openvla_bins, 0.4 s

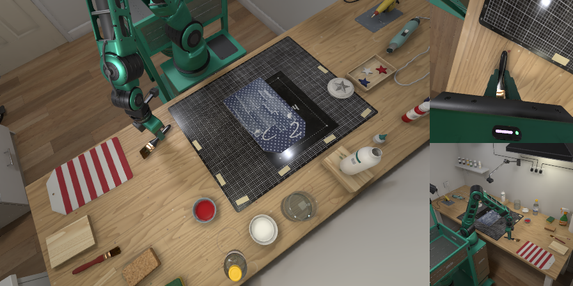R -229 -32 856, 9 37 92, 77 56 -30, 17. Camera 775, -9 -37 -92

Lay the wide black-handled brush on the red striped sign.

100 130 96 130 130 133 20
